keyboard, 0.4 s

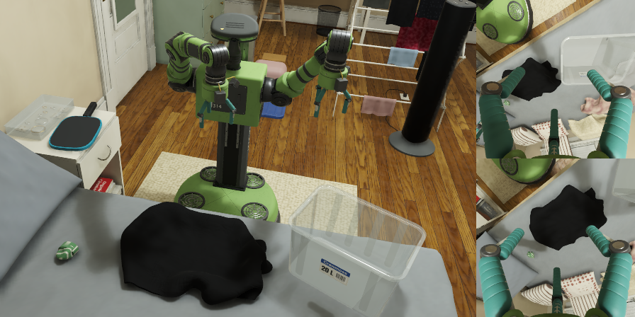R -34 749 1242, 0 100 0, 98 0 -18, 102. L 322 674 1221, 0 100 0, 98 0 -18, 102. Camera 1222, 4 58 81, 100 -6 0

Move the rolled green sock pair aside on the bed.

R> a25 f20 s7 k3 e5 l2
